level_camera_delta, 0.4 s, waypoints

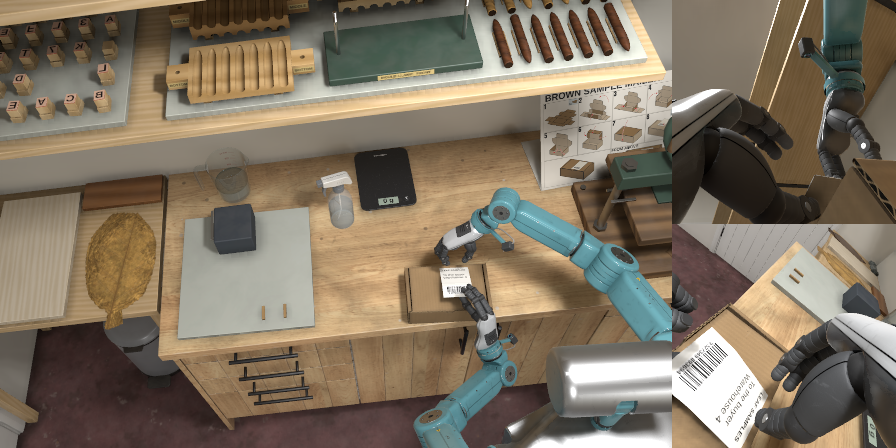R 189 1528 837, 0 100 -9, -100 0 -3, 30, tips 15 24 125, 21 69 125, 4 69 126. L 206 1535 738, -52 -15 84, -9 99 12, 52, tips 15 -12 125, 22 -80 125, 4 -79 125. Base. Camera 1676, -7 84 53, 100 8 0

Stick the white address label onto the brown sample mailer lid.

R500508498500500500499t500500500i500500500m500500500 L500507502483500499499t500500499i500500500m500501500 B500500500
